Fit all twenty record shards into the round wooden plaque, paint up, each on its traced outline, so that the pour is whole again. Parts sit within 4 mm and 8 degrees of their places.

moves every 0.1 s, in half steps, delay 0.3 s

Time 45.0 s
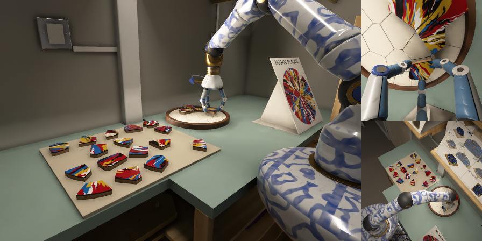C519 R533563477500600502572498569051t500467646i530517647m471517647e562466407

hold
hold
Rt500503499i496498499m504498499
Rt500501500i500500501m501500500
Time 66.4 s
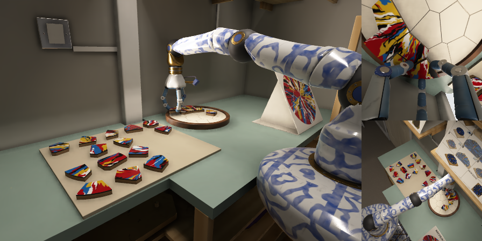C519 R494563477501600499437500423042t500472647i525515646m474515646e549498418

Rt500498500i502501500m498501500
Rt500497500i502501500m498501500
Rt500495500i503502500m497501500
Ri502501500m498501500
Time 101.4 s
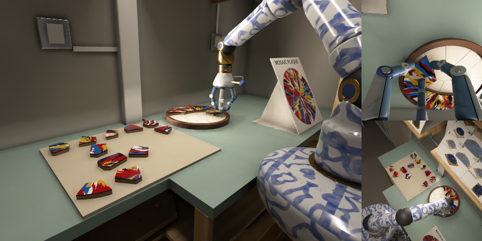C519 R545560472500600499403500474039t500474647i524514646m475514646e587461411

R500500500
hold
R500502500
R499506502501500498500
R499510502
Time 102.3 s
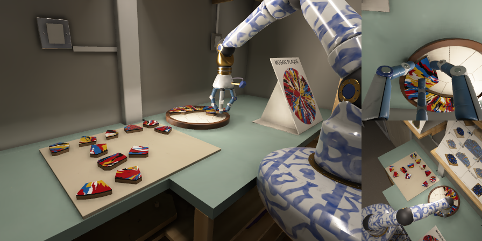C519 R545562472501600500403501474039t500474647i524514646m475515646e586462412

hold
hold
hold
Rt500503499i498498499m504497499
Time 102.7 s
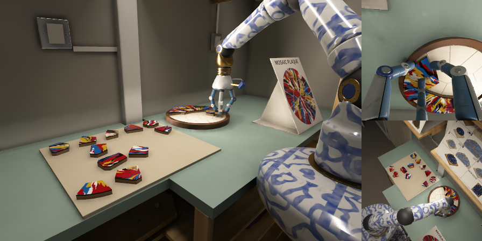C519 R545563472501600500403501474039t500474647i524515646m475514646e585462412

Rt500499500i499500500m501500500
Ri501501500m499500500
Rt500499500i502501500m498501500
Rt500498500i502501500m498501500
Rt500497500i503501500m498501500
Rt500495500m498501500
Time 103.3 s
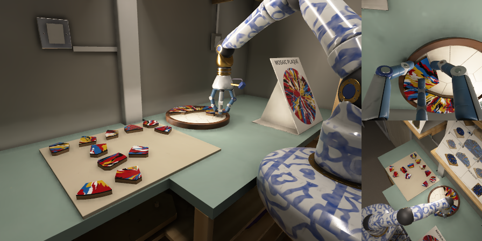C519 R545563472501600500403501474042t500472647i525515646m474515647e585462412

Rm499501500
hold
hold
R500492500
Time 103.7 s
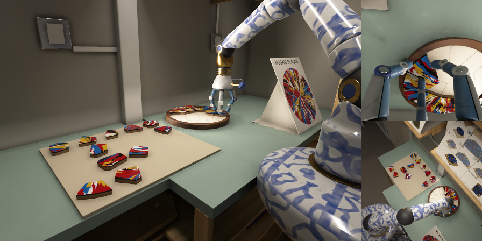C519 R545563472501600500403501474048t500469647i527516646m471516647e585462412

R500476500
R500474500
hold
R500498500
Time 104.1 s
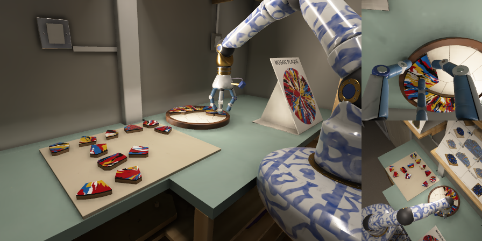C519 R545560472501600500403501474049t500467647i528517646m471516647e586461411

hold
hold
R486490482500510500500t500495500i505503501m496503500
R469480461500522500500t500493500i507504501m494504500
R450478440502534501500i506503500
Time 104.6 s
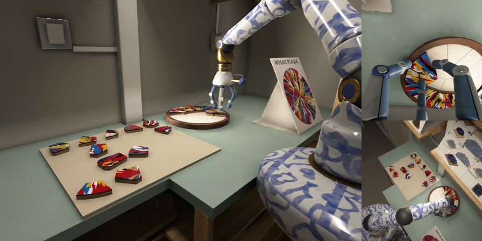C519 R545559472501600500403501474049t500467647i528517646m471516647e586461411

R437484424502544501500
R428490416500548500500
R424496412500552500500
R425498410499554502500
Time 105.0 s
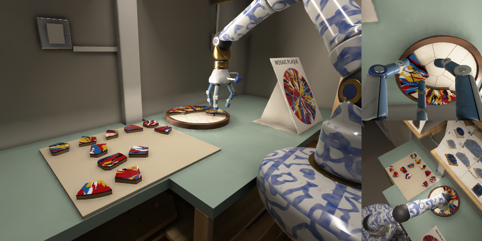C519 R536555462500600501400500494062t500461647i534520647m466520647e580454403

R425498410499554502500
R423500409499552502500
R423500409499552502500
R425500410499554502500e463496469
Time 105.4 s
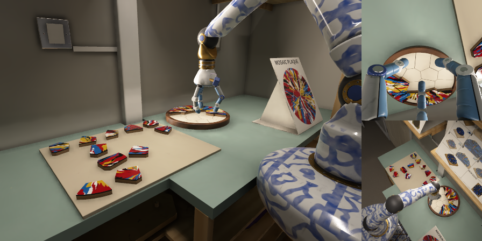C519 R520554442500600501406500534064t500460647i534520646m465520647e571450393

R425498410499552502500
R423500409499552502500
R423500409500554500500
R425500410500554500500
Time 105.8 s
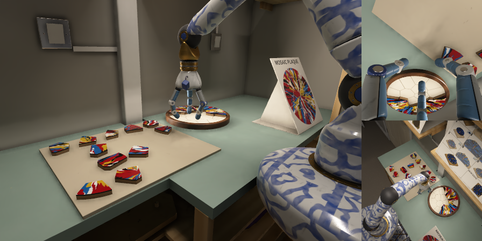C519 R503554422500600501427500569064t500460647i534520646m465520647e562449385

R426506412499552502500
R430516417499550502500
R437528424500544503500
R449536441500534503500
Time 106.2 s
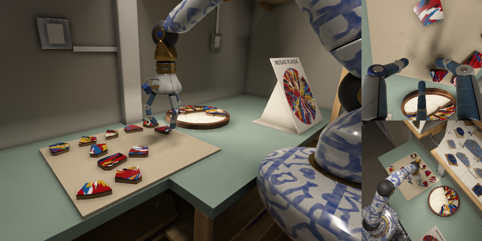C519 R486554401501600500461500592064t500460647i534520646m465520647e551451377

R466540459499524502500
R483526480499512502500
hold
hold
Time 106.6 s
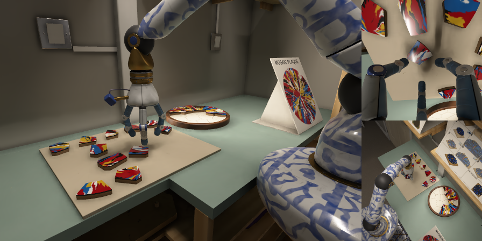C519 R473561386501600500490500600064t500460647i534520646m465520647e540456371

hold
R500510500
R500518500
R499518502
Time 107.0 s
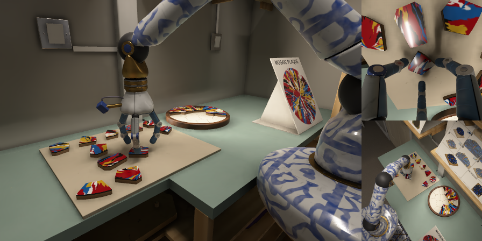C519 R472563384500600500494500600064t500460647i534520646m465520647e540457371

R500516500
hold
hold
hold
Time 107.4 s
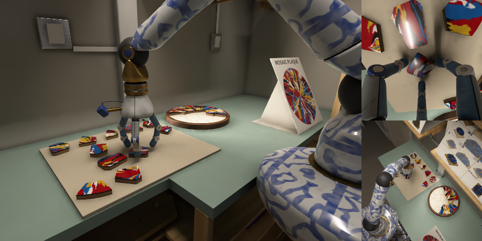C519 R472567384500600500493500600064t500460647i534520646m465520647e538458372

Rt500506500i496498500m505497500
hold
R500500500t500506500i496498500
Rt500506500i496498500m505497500
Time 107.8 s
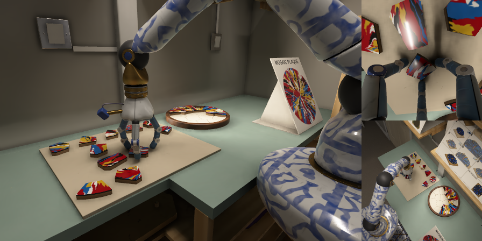C519 R472568384500600500493500600062t500461647i534520646m466520647e538458372

Rt500506500i496498500m505497500
Rt500500499i496497500m501499499
Rt500503498i497498499m504497498
Rt500507498i493496498m508495497
Rt500508498
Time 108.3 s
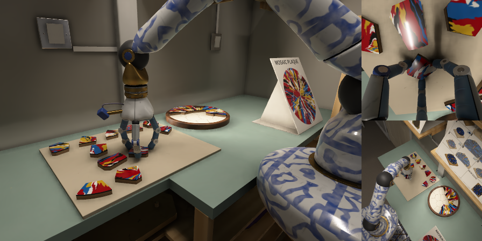C519 R472568384500600500493500600051t500468647i529517647m471517647e538458372

hold
R500490500
R500476500m508495498
R505470504502496501500
R510476510500490500500
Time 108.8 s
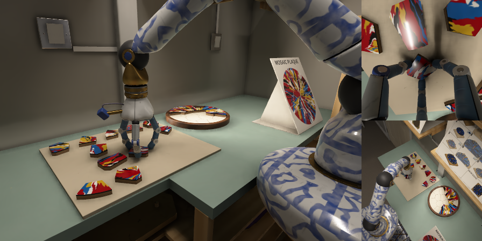C519 R472567384500600500493500600050t500468646i529517647m471517646e539458371

R520480523500478500500
R534480538500460500500
R550480553500444500500
R560484566500432500500
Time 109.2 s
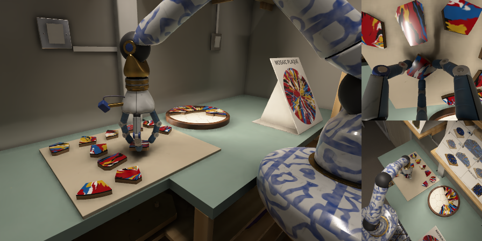C519 R473562386500600500487500599050t500468646i529517647m471517647e542455372

R566490572500424497500
R568496572500422497500e551492546
R568500572500422500500
R569498575500424500500
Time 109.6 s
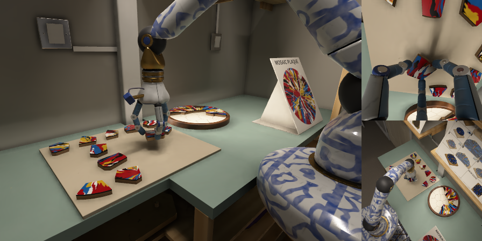C519 R485558399499600500445499583050t500468646i529517647m471517647e553451379

R567498574501422498500
R568500572500422497500
R568500572500424497500
R567500574501422498500
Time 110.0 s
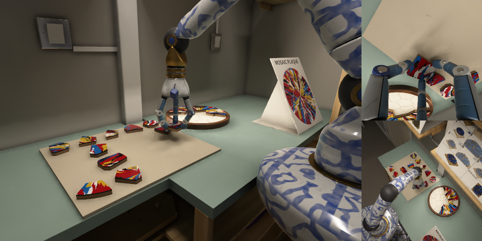C519 R500558415499600500407499537050t500468646i529517647m471517647e564449388

R566500572500422500500
R566500572500422500500
R567500574501422498500
R568500572501422498500
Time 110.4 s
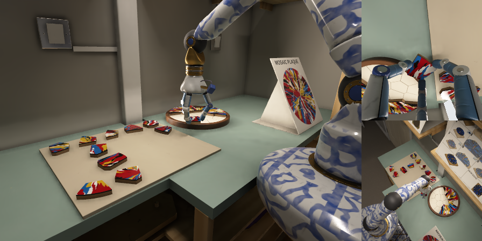C519 R515558432499600499402499478050t500468646i529517647m471517647e575451396

R565504570500426500500e554524538
R560506566500430500500
R550508556501442498500
R537508541501456498500
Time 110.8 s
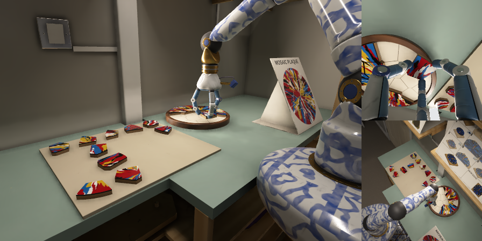C519 R530558448500600499431499427050t500468646i529517647m471517647e587455405

R522506524500474500500
R511504508500490500500
R502500501
R498498499503500500500t500506499i493496498m507494498
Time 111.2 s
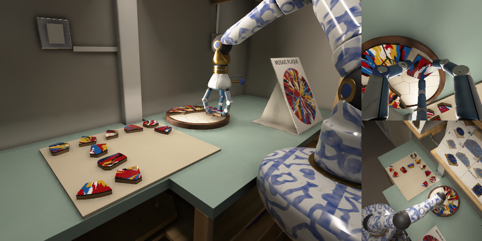C519 R540560459500600499465499406050t500468646i529517647m471517647e593460410

hold
hold
R499506502
R499510502
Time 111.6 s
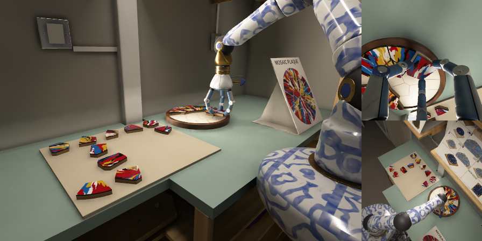C519 R541560460500600500468500405050t500468647i529517647m471517647e593459410

R499510502498498499500
R499508502
R499506504500500500500
R499502504
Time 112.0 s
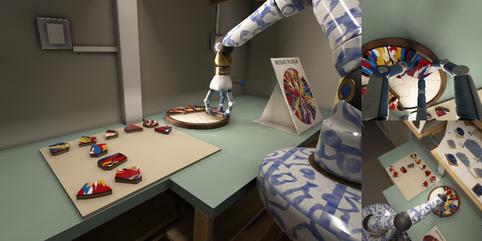C519 R540562460500600499468500405050t500468647i529517646m471517647e593460411

hold
hold
hold
Rt500503499i497498499m504498499
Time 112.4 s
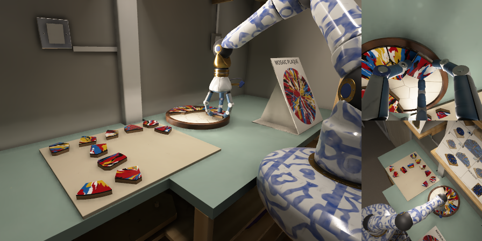C519 R540563461500600499468499405050t500468647i529517646m471517647e592461411

Rt500501500i499500500m501500500
Rt500499500i501501500m499500500
Rt500498500i501501500m498501500
Rt500497500i502501500m498501500
Rt500497500i503501500m498501500
Rt500495500i503501500m497501500
Rm498501500
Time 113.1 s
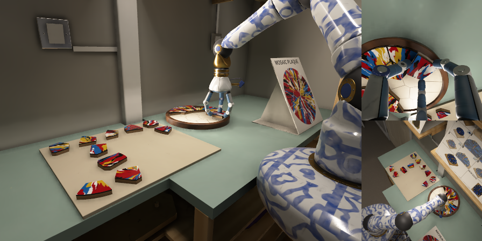C519 R540563461500600499468499405054t500466647i530518647m469518647e592461411

hold
hold
R500492500
R500476500
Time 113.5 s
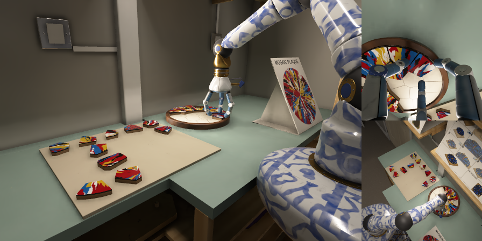C519 R540563461500600499468499405061t500461647i533519647m467519647e592461411

R500474500
hold
R500498500
hold
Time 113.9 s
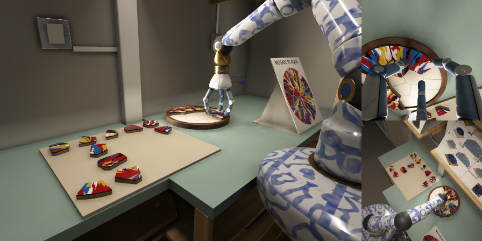C519 R540559461500600499468499405061t500461647i533519647m466519647e593460410

hold
hold
R479490491499510502500t500499500i502501500m498501500
R456480479498520503500t500493500i507504500m493504500
R431478468496532505500t500491500i509505500m492505500
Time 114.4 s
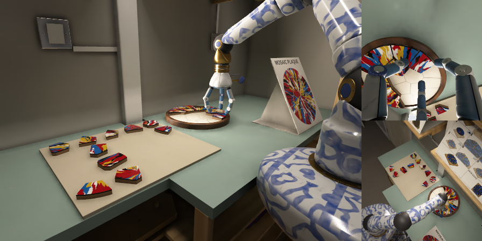C519 R540559461500600499468499405061t500461647i533519647m466519647e593459410

R412484461494540505500
R401492455492546507500
R395496453492548507500
R395498450491548506500
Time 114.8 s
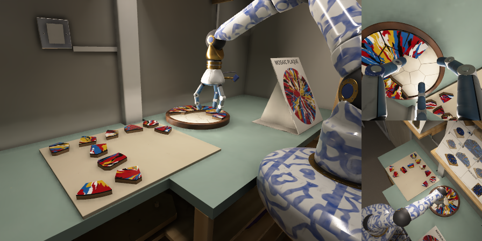C519 R526555454497600496447495415077t500453647i540523647m460523647e585458408

R393500452491548506500
R395500453491548506500
R395498450489548504500
R393498452489548504500
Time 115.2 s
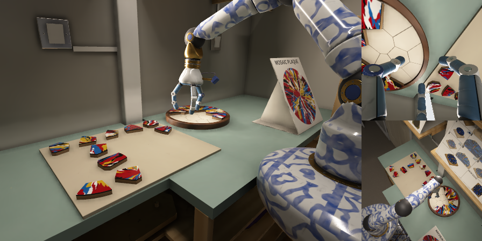C519 R502554443491599492420488441080t500452647i542524647m459524647e571461407

R393500452489548504500
R393500452488548503500e437534490
R395500453488548503500
R395502453488548503500
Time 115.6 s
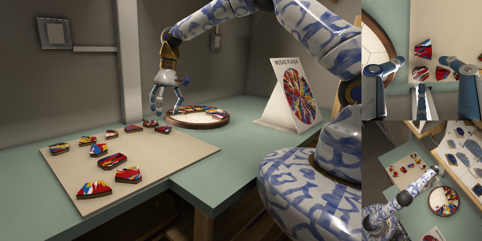C519 R478554432486598488404483476080t500452647i542524647m458524647e556466404

R396504451486546502500
R401514455486544502500
R409526461488540503500
R430532470490532503500
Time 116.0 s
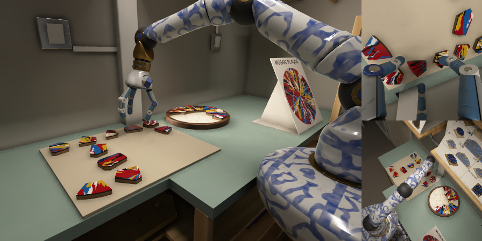C519 R454554420481597484402483513080t500452647i542524647m458524647e541477400

R452534481493522502500
R476522492496510502500
R491508498
hold
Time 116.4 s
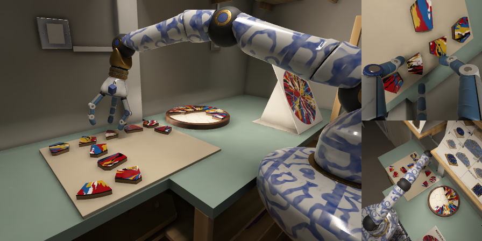C519 R439561413476595481409485538080t500452647i542524647m458524647e529490395

hold
R502508501500502500500
R502518501
R500518500
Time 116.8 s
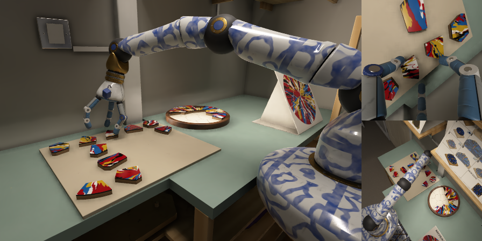C519 R437562412476595481409485539080t500452647i542524647m458524647e528491395

R500512500
R502506501
R502502501
R500500500
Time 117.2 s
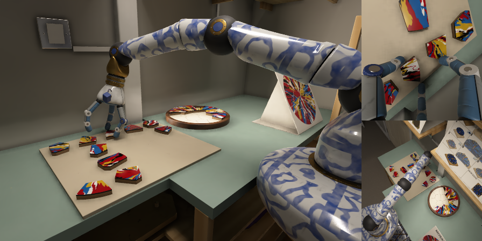C519 R437566412476595481409485540080t500452647i542524647m458524647e528492395

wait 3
R500500500t500506500i495497500m505497500
R500502500t500511500i490494500m510494500
Rt500512500i490494500m511494500
Rt500502499i499499499m501499499
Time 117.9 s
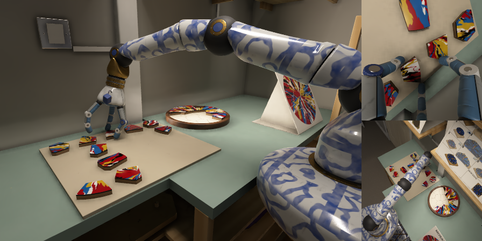C519 R437566413476595481409485540078t500453647i541524647m459524647e528492395

Rt500503498i498499499m504496498
Rt500504498i497498499m505494498
Rt500507499i494497499m508493499
Rm507494499
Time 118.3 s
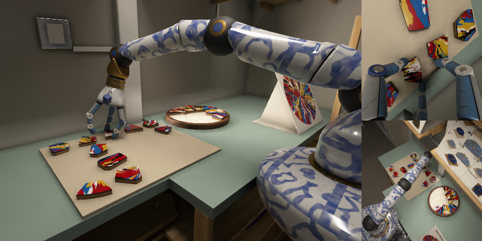C519 R437566413476595481409485540066t500459647i534520646m464522647e528493395

Rt500507499m506493499
R500496500
R500484500
R502470501500502500500
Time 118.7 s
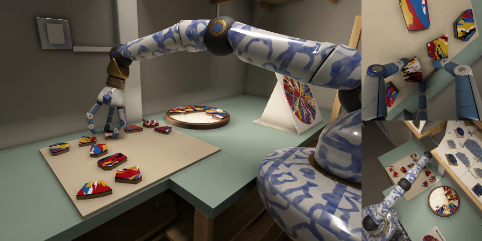C519 R437566413476595481409485540060t500460647i529517645m466522647e528493395

R510470507500506500500
R520478517500510500500m505491498
R535478537500522500500
R553478555500534500500
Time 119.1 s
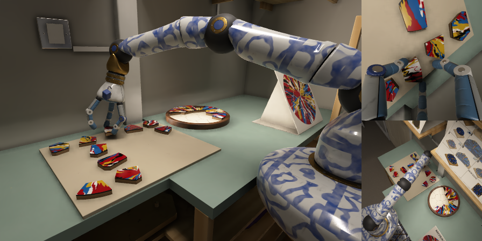C519 R438562413475595482410485542060t500460647i529517645m466522647e529489395

R570482573500544500500
R580490583500550500500t500506499i497498499m507498499
R582496587500554500500t500505500i496498500m506500500
R574498578498548499500t500498501i502501501m499503501
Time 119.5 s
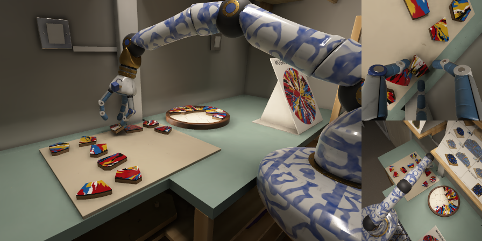C519 R449557425471595488423484562051t500465646i529517645m470514645e539477399

R540498543500526497500t500501500i498499500m502500500
R510498510501506498500t500498501i503501501m497502501
Rm498501501
Ri502501501
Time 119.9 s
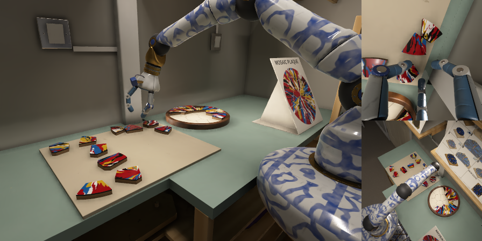C519 R463557441469595498447485584048t500467646i527516646m473516645e548470401

R498498499500500500500t500496500i504502501m496502501
R489496492t500491500i508505500m492505500
R478494483t500486500i512507500m488507500
R463494472500502500500t500488500i511507500m489507500
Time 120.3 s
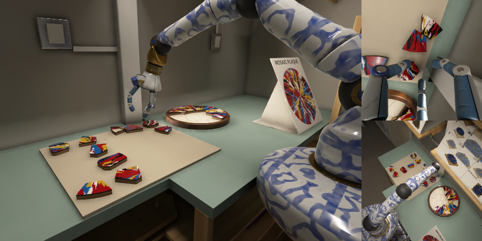C519 R463556441469595498447484583051t500466646i529517646m471517646e548470401

R452492461
R445496456500502500500m496502500
R443502456
R446514459500502500500
